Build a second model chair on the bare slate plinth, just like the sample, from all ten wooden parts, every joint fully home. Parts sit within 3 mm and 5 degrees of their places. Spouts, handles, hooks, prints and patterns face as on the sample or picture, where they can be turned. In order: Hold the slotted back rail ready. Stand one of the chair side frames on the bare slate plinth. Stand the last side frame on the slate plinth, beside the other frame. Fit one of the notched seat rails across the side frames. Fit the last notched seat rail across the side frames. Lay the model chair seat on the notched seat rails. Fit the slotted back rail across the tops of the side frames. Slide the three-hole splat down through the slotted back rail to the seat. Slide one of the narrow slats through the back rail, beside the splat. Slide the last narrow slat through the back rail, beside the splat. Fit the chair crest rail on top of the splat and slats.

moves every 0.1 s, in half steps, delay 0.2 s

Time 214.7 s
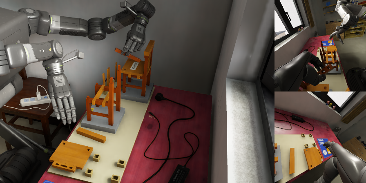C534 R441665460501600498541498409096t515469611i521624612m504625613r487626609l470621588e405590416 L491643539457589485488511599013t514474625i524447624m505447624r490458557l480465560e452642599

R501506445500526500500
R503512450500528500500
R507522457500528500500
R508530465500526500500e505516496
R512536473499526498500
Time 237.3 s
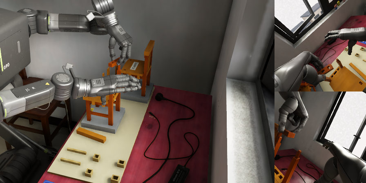C534 R491648465559574534577437505096t515471613i521622613m504623614r487623611l472618591e388618393 L485633500491599495412495548013t514474625i524447624m505447624r490458557l480465560e458628582

L493502461511474499500e497452451
L494514472509480500500e496464469
L496520486504488500500e498480486
L498514496e499490498
hold
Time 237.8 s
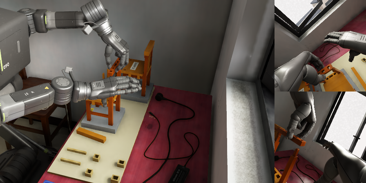C534 R491648464559573535576435505096t515471613i521622613m504623614r487623611l472618591e387621392 L483636490492600503404491525013t514474625i524447624m505447624r490458557l480465560e458617568

hold
hold
hold
hold
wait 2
R498496505 L498498505
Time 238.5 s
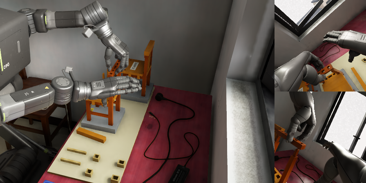C534 R491648464559573535576435505096t515471613i521622613m504623614r487623611l472618591e387621392 L483637490492600503403491524013t514474625i524447624m505447624r490458557l480465560e458616568

hold
hold
R499498503
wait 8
L500500504
L501500506501500502500
L500500504
hold
